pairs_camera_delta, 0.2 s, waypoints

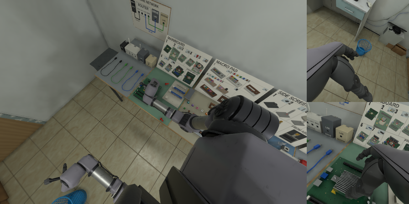R -28 -149 898, -29 13 95, 53 -80 28, 58, tips 15 -2 124, 25 98 126, 5 44 75, -11 40 66, -27 38 59. L -513 428 594, -70 -5 71, 2 -100 -5, 96, tips 15 12 123, 26 -105 124, 5 -106 125, -16 -106 122, -40 -102 103. Base. Camera 875, 0 -36 -93

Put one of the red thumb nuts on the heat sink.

R: position x=+36 y=-15 z=-6 rotation rx=-2.3 ry=+8.9 rz=-9.5 grip=-14 thumb thumb_x=+0 thumb_y=+11 thumb_z=+0 index index_x=-1 index_y=-10 index_z=+0 middle middle_x=+0 middle_y=-1 middle_z=+1 ring ring_x=+0 ring_y=+0 ring_z=+0 little little_x=+0 little_y=+0 little_z=+0 | L: position x=+0 y=+0 z=+0 | base forward=+0 left=+0 turn_left=+0.0
